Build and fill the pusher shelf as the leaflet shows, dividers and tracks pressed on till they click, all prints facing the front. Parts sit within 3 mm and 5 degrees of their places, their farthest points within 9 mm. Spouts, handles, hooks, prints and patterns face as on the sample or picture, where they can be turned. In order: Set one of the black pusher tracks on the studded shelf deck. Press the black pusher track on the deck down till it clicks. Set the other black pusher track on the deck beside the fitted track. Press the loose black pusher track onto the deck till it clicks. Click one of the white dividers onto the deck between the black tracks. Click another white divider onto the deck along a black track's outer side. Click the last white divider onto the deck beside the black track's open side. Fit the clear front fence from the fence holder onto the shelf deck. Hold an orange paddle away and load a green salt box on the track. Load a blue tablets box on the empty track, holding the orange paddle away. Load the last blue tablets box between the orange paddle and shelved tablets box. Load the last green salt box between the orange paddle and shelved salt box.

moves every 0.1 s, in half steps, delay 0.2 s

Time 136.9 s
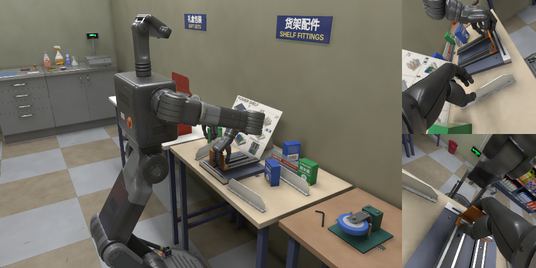C522 R523678595506600495413503451020t515531624i524565625m506565625r490542556l478542551e546606541 L508671661504600495426506567022t515472624i524435625m506435625r490460566l478461560e415606690

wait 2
R498504501500498500500
R496510501498498501500
R496512501496498499500
R498512501
R498510499
R499508496
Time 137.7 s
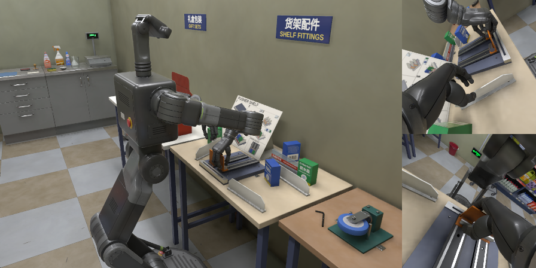C522 R523681596506600493413502450020t515531624i524565625m506565625r490542556l478542551e545607543 L508671661504600495426506567022t515472624i524435625m506435625r490460566l478461560e415606690

R499504498
hold
R499498498
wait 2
R499500498t501515495i499492498m500493497
R499502498t501500500i500499500m500499500
Rt500499500i500501500m500501500
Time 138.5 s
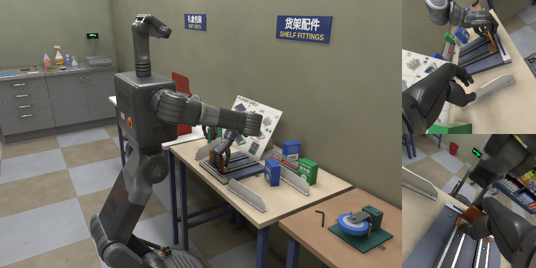C522 R523682596507600493413502450020t515531624i524565625m506565625r490542556l478542551e545608543 L508671661504600495426506567022t515472624i524435625m506435625r490460566l478461560e415606690

Rt500499500i500502500m500502500
Rt500499500i500502500m500502500
Rt500498500i500502500m500502500
Rt500492500i500507500m500507500r500500503l501498502
Ri500506500m500506500r500499504l500499503
Ri500503500m500503500r500497504l501498506
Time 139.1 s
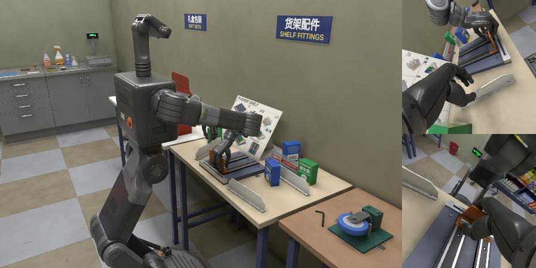C522 R523683596507600493413502450026t515528624i524569625m506569625r490542556l478542551e545608544 L508671661504600495426506567022t515472624i524435625m506435625r490460566l478461560e415606690

R499496496r500499505l500500504
R499484496501500502500l500500502
R499468498r500500504l500500502
R499444498r500500502e512466499
R499424496r500500502
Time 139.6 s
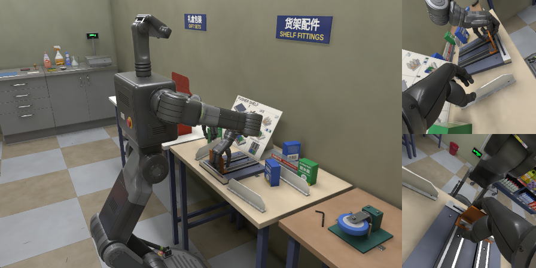C522 R523682596506600493413502450038t515520624i524573625m506573625r490541563l478540557e545608543 L508671661504600495426506567022t515472624i524435625m506435625r490460566l478461560e415606690

R501414498l500500501
R502418499r500500501
R516436506501500502500
R533456514503500503500t500503500i500497500m500498500l501499501
R554478525505500505500t500508500i500492500m500492500e497484519
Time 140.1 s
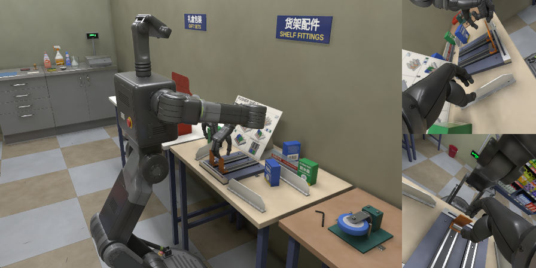C522 R523664596506600494413502450038t515520624i524573625m506573625r490540565l478540559e548598541 L508671661504600495426506567022t515472624i524435625m506435625r490460566l478461560e415606690

R569492533507500504500t500503500i500497500m500498500
R571508533505500505500t500509498i499496499m500496499r500500499l500500499
R560526529505500505500t500501500i500498500m500498500r500500501l500501500
R545550519505500503500t500503500i500496500m500496500l500500501
R528570511504502501500t500501501m500496501r500500501l500500501
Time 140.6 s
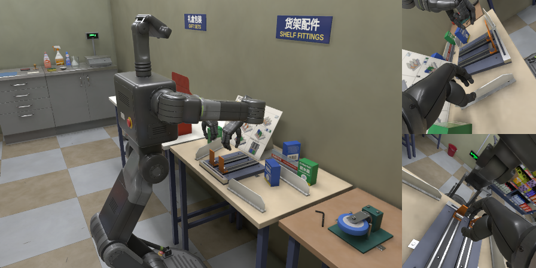C522 R536659603502600498413500450027t515526624i524568625m506569625r490540566l479539559e547596546 L508671661504600495426506567022t515472624i524435625m506435625r490460566l478461560e415606690

R513584503t500503500i500496500m500496500
R504586499t500508498i500496499m500497499r500500499l500500499e474540528
R499568498t501519493i499490497m500491496r500500497l501500497
R499548498t500501500i500499500m500499500r500500499l501500500
R499530498t501504499i500498500m500497499r500500499l500500499
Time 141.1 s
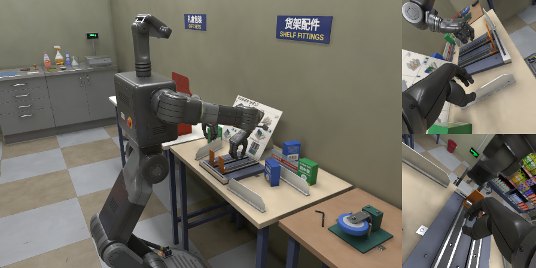C522 R543677606499600500413499451016t515532624i524562625m506563625r490540566l478539560e541605553 L508671661504600495426506567022t515472624i524435625m506435625r490460566l478461560e415606690

R499522496t499490504i501505502m500504502r500500502l500500501
R499518498501498498500r500500501l500500501
R502518499503498495500
R502522499505500495500t499494502i500504501
R504528499503502495500t499493501m500501501
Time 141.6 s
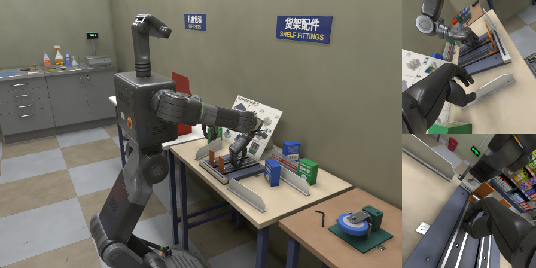C522 R543685606500600500413500451008t516537623i524559624m506561624r490540566l479539559e538609556 L508671661505600495426506567022t515472624i524435625m506435625r490460566l478461560e415606690

Rt499493501
R504528501501500498500t499492502i500504502m500502502
Ri500505502
Rt499492502
Ri500506502
R504522499t500486501i500511502m501508502
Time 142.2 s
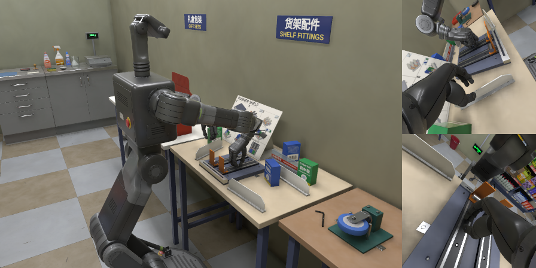C522 R543685606503600501413503451012t515534624i523560624m506562624r490540566l479539560e538609556 L507671661505600496426506567022t515472624i524435625m506435625r490460566l478461560e415606690

R502510499501500502500t500485501i500512502
R501494487499500502500t500486501i500513503m501509503
R495478466499500502500i500512502m501508502
R494462433500498500500t500502499i501508501e551474420
R497456404t500507499i500497499m500499499e557466389
R499458382502496499500t500508500i500493499m499496499e550464372
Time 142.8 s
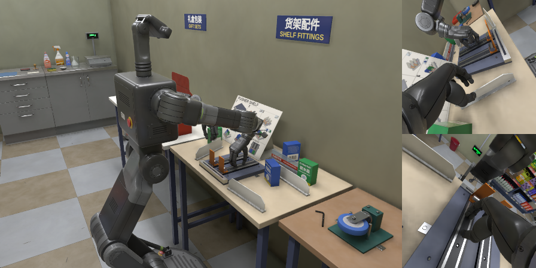C522 R544684605501600500413501450038t515518625i523573627m507570627r490540566l479539560e540609552 L508672662504600495426506567022t515472624i524435625m506435625r490460566l478461560e415606690

R501460373501494498500t500505500m499496499e539464367
R502458375503494497500
R500460376501496498500
R500460378501496498500i500499500m500499500
R501460380501496496500
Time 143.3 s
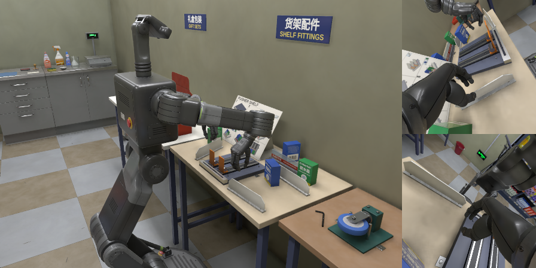C522 R544674577504600503415505447026t515526625i523568626m506568626r490540566l479539560e552600521 L508671661505600495426506567022t515472624i524435625m506435625r490460566l478461560e415606690

R500468392501496498500e486468396
R500478409501496498500
R500496432
R500516454500498500500
R498528476t500503499i500498499m500498499
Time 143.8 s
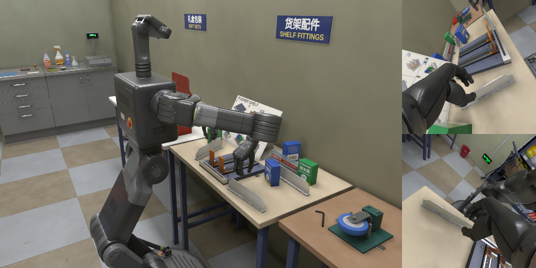C522 R544666548507600505418509444025t515527624i523567626m506567626r490540566l479539560e550592492 L508671661504600495426506567022t515472624i524435625m506435625r490460566l478461560e415606690

R497526490t500507499i500496499m500496499r500500498l500500499
R499518498t500502500i500498500m500499500r499500500l501500500
R500508500t500504499i500498499m500498499r500500499l500500499
R500502500499500498500t500497501i500502501m500501501r500500501l500500501
hold
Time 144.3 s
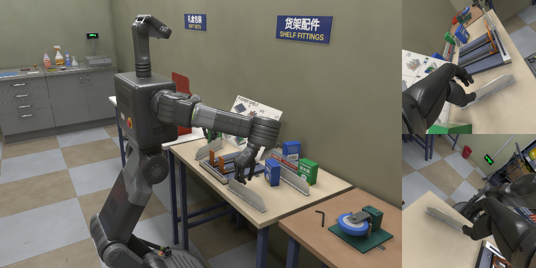C522 R544671542507600505418508443018t515531624i523564625m506564625r490540565l479539559e548594487 L508671661504600495426506567022t515472624i524435625m506435625r490460566l478461560e415606690

R498498499i500502501
R498500499 L498498499
R498512499
R498528501
R498542501
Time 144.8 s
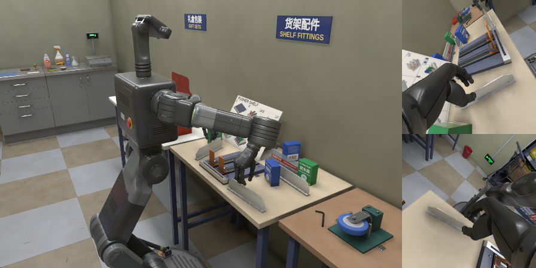C522 R544671542507600505418509443022t515528625i523566626m506565626r490540566l479539560e548594487 L508671661504600495426506567022t515472624i524435625m506435625r490460566l478461560e415606690

R498546499t500504500i500496500m500496500
R498538499t500506500i500494500m500494500
R499524498t500506500i500494500m500494500
R500512500t500506500i500493500m500494500
Rt500505500i500493500m500494500
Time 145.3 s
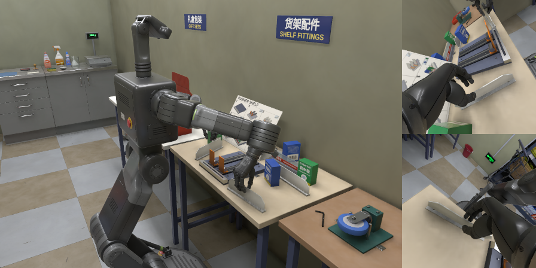C522 R544681542507600505418509443013t515533625i523561626m506561626r490540566l479539560e548599489 L508671661504600495426506567022t515472624i524435625m506435625r490460566l478461560e415606690

Rt500505499i500493499m500494499
R498498499t500505499i500494499m500494499
Rt500501499i500498499m500499499e503490503
Rt501508497i499496498m500497498r500500499l500500499
Rt502515494i498494497m499494496r500500497l501500497
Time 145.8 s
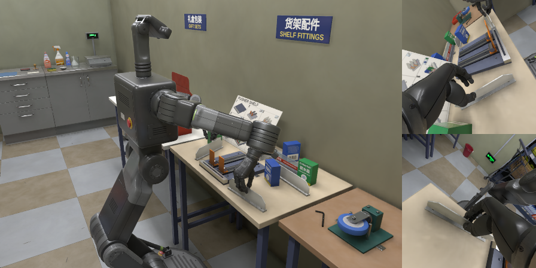C522 R544683543507600505418509443000t515538625i524553626m506553626r490540566l479539560e548600490 L508671661504600495426506567022t515472624i524435625m506435625r490460566l478461560e415606690

Rt502519493i498492497m499491496
Rr500500497l501501497
Rt502517494i498491497r500500497l501500497
Rl500500498
Rr500500497l500500498
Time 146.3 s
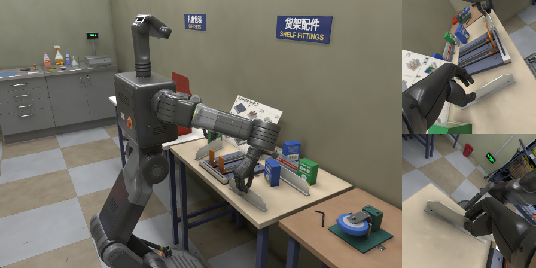C522 R544683543507600505418509443000t515540624i524553625m506553625r490540562l479540556e549599490 L508671661504600495426506567022t515472624i524435625m506435625r490460566l478461560e415606690

hold
Rr500501497l500501498
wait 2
R498488501r500501498l500501498
R498476501
R498458507500504500500
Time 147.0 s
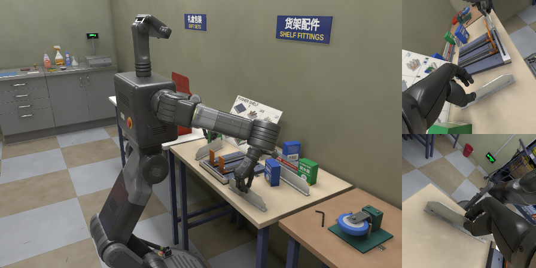C522 R544683542507600505418509443000t515540624i524552626m506553625r490541558l479540553e549599490 L508671661504600495426506567022t515472624i524435625m506435625r490460566l478461560e415606690

R498444515499510502500r499502499
R496440540499526502500
R497442567499542504500
R495448588499556504500
R496452599498562507500
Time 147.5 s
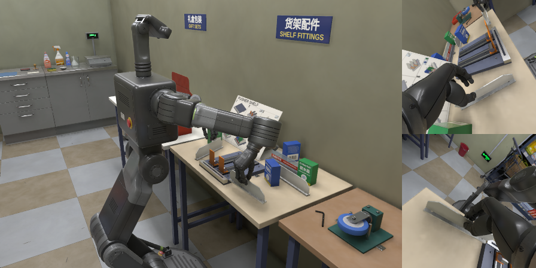C522 R544672546507600504414508450000t515540624i524552626m506553625r490543556l478541551e549595490 L508671661504600496426506567022t515472624i524435625m506435625r490460566l478461560e415606690

R497454604500566506500e511496549
R497454604500568506500e510490545
R497454604502568506500e508488537
R495454603502568506500
R495452603503566505500
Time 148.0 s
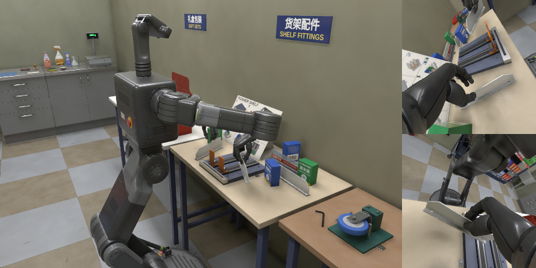C522 R543660571503600500400503502000t515540624i524552626m506553625r490543556l478541551e552594502 L508671661504600495426506567022t515472624i524435625m506435625r490460566l478461560e415606690

R497454602505568505500
R497462602505568505500e504484530
R496472601505566505500
R496488592505560503500
R496506578505552503500
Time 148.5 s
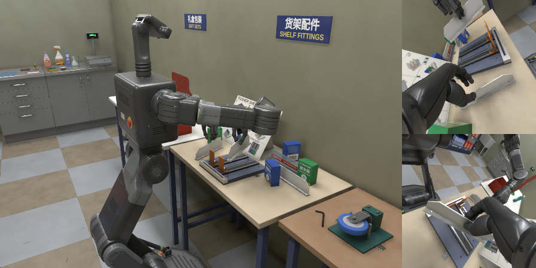C522 R542650596498600501415498553000t515540624i524552626m506553625r490543556l478541551e554592511 L508671661504600495426506567022t515472624i524435625m506435625r490460566l478461560e415606690

R499532556504540501500
R498554540504528499500
R499580519504516499500e495534518
R499590504
R501582496
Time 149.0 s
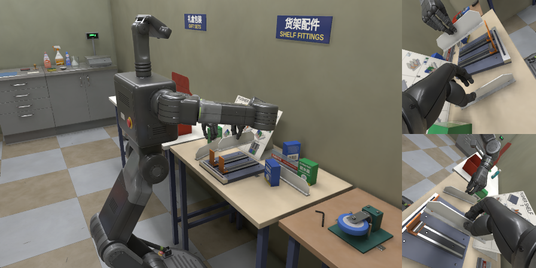C522 R541653617496600505449494586000t515540624i524552626m506553625r490543556l478541551e554593520 L508671661504600495426506567022t515472624i524435625m506435625r490460566l478461560e415606690

R499562496
R499538496
R499520498499500498500
R499508498
hold
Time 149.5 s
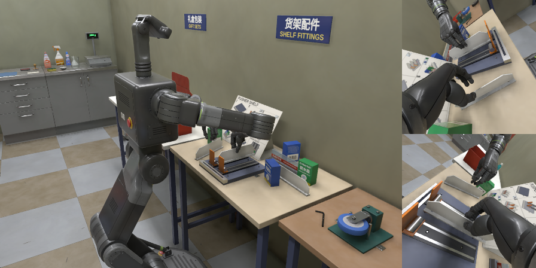C522 R541672618496600506451493587000t515540624i524552626m506553625r490543556l478541551e551603522 L508671661504600495426506567022t515472624i524435625m506435625r490460566l478461560e415606690

hold
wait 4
R492500492502500501500
R484504486503502503500
R479510485
R484512488501500502500
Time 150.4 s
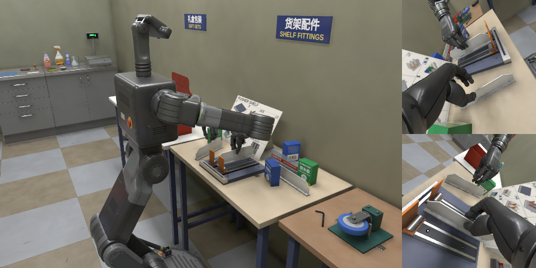C522 R541673618496600506451493587000t515540624i524552626m506553625r490543556l478541551e551603522 L508671661504600495426506567022t515472624i524435625m506435625r490460566l478461560e415606690

R490514492
R497516497i497490496
R499516498e498502509
R499516496498500499500e500496508
R500518494495500497500e500498506
